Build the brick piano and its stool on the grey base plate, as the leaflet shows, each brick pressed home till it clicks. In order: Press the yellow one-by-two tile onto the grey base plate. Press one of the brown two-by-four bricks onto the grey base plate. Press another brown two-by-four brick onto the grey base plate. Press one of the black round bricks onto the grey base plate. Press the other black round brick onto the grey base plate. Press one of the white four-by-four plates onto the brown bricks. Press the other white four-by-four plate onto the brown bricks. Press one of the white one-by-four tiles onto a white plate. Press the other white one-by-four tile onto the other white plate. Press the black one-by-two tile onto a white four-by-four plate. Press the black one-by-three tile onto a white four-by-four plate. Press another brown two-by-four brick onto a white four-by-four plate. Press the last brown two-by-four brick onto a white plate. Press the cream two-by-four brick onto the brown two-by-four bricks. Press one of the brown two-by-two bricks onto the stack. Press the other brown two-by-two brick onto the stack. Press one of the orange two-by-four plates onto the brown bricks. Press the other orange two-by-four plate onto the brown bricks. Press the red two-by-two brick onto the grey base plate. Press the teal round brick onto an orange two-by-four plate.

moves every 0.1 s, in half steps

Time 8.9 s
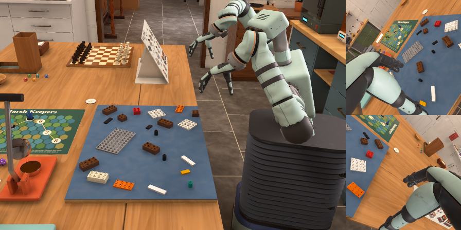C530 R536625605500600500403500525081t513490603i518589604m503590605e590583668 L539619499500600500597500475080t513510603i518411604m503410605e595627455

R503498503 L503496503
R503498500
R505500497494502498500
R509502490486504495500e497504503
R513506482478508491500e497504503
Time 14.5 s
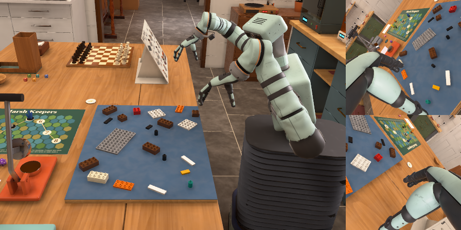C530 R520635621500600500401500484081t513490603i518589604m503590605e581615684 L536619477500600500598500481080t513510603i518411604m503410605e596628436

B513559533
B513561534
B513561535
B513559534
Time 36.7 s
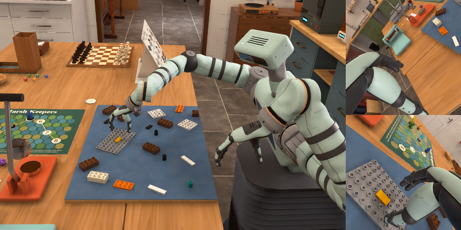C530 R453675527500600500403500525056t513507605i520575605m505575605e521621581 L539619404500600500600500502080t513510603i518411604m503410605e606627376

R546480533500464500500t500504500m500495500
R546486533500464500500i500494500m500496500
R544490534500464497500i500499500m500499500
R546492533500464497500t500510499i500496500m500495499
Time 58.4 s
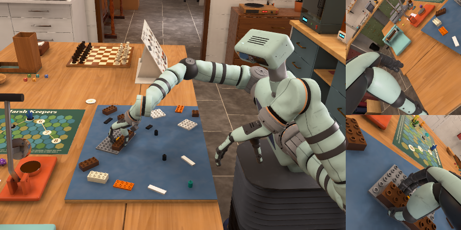C530 R451683514498600498406499535032t513517604i520561606m505561605e519625566 L539618404500600500600500502080t513510603i518411604m503410605e606627376

R503476503t500496500
R503472503m500503500
R501470501
R501480501t500501500m500499500
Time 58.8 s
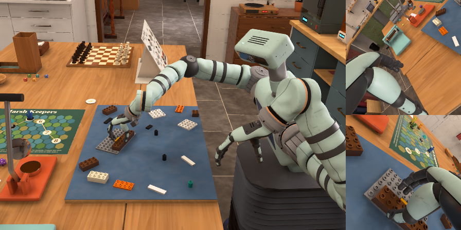C530 R451678514498600498406499535040t513513604i520565606m505566605e520622566 L539618404500600500600500502080t513510603i518411604m503410605e606627376

hold
hold
R510484509500498500500t500503500i500496500m500497500
R522470517500492500500t500505500i500494500m500495500
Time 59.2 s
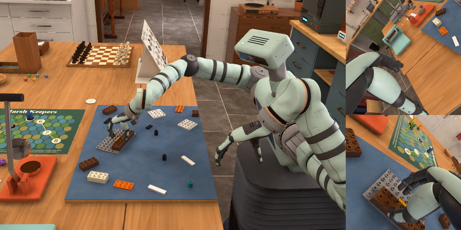C530 R452676514498600498406499535038t513514604i520565606m505565605e520621567 L539619404500600500600500502080t513510603i518411604m503410605e606627376

R544466529500484500500
R565472544501478499500m500499500
R575482554501474499500t500511498i500494499m500495499
R581490556503470497500t499500500i500499500m500499500
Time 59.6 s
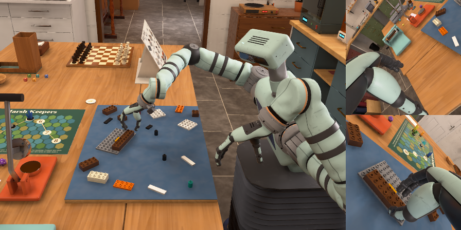C530 R464671523497600498402498519027t513520604i520558605m505560605e524615585 L539618404500600500600500502080t513510603i518411604m503410605e606627376

R584500556503470497500t500507499i500496499m500495499
R581508556501470496500t500496501i500503500m500501500e537494584
R572518551501474496500e535506574
R562526542501478496500m500502501e529516561
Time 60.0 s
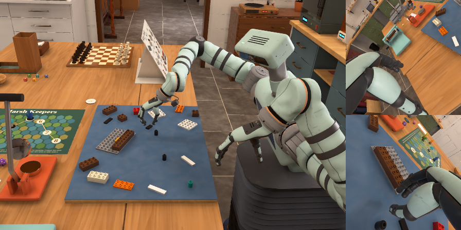C530 R482672534498600499400498497025t513521604i520558605m505559605e532614605 L539618404500600500600500502080t513510603i518411604m503410605e606627376

R540534527501486496500
R518534513
R506520502
R503504500
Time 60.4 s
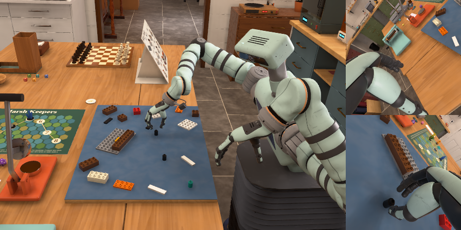C530 R487679538500600500400500491028t513519604i520560605m505559605e534617609 L539618404500600500600500502080t513510603i518411604m503410605e606627376

hold
hold
R500510503
R500524503501498501500
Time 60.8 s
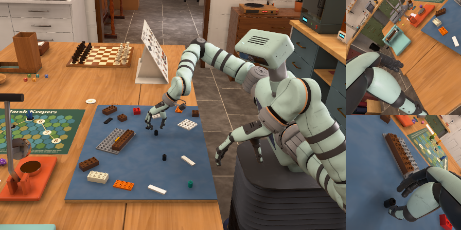C530 R487680538500600500400500491028t513519604i520560605m505559605e534617609 L539618404500600500600500502080t513510603i518411604m503410605e606627376

R501526501
R501520501
hold
R503500503
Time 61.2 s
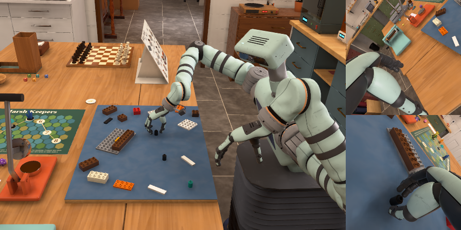C530 R487685538500600501400500490028t513519604i520560605m505559605e533620609 L539618404500600500600500502080t513510603i518411604m503410605e606627376

hold
hold
Rt500503500i500498500m500497500
Rt500506500i500496500m500495500
Ri500495500m500495500
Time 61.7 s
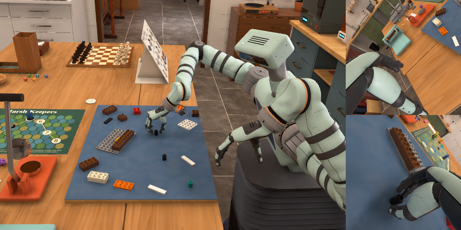C530 R487685538500600501400500490023t513521604i520558605m505557605e533620609 L539619404500600500600500502080t513510603i518411604m503410605e606627376

Rt500505500i500495500m500495500
Rt500504500i500495500m500495500
Rt500504500i500495500m500494500
Rt500504500i500495500m500494500
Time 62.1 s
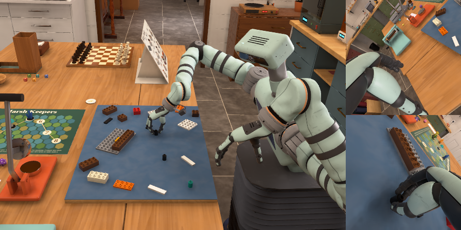C530 R487685538500600501400500490012t513527605i520552605m505551606e533620609 L539618404500600500600500502080t513510603i518411604m503410605e606627376

Rt500501500i500495500m500494500
Rt500503499i500499500m500498499
Rt501510497i499497499m500497498
Rt501516494i499495497m500495496
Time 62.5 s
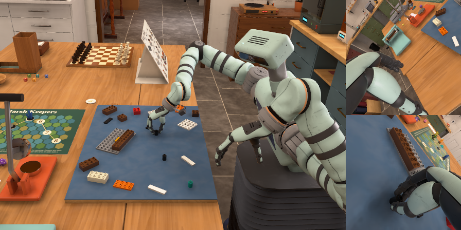C530 R487685538500600500400500490010t513527605i520550606m505548606e533620609 L539619404500600500600500502080t513510603i518411604m503410605e606627376

Rt501516494i499494497
R501494501t501515495i499492497m500493497
R501476501
R499456501m499492497
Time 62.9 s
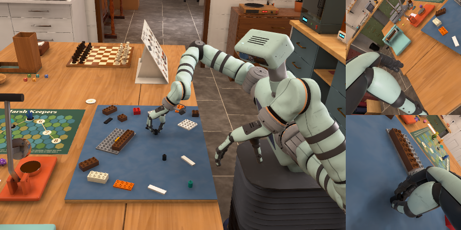C530 R487683538500600500400500490008t513529604i521550605m506549605e533619609 L539619404500600500600500502080t513510603i518411604m503410605e606627376

R487438502500492500500
R469432502500484500500
R448450502500476500500
R429470501500468500500
